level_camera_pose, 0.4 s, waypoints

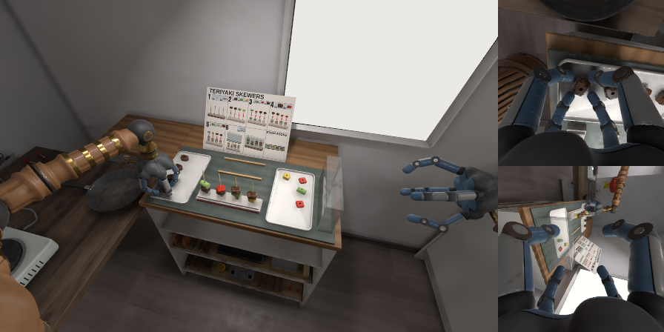R 451 500 393, -92 33 23, -5 -67 74, 112, tips 0 -66 179, 66 0 179, 0 66 178, -66 0 178. L -352 727 606, 0 100 0, -64 0 77, 46, tips 0 33 179, 33 0 179, 0 -33 179, -33 0 179. Base. Head 7 45. Camera 760, 0 70 71, 100 0 0
R613625348408533523495433574112t500500500i500500500m500500500r500500500 L412682402500600500436500577046t500500500i500500500m500500500r500500500 B500500500 E500500

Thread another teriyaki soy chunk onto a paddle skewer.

L412682402500600500436500577020t500489500i485500500m500510500r514500500
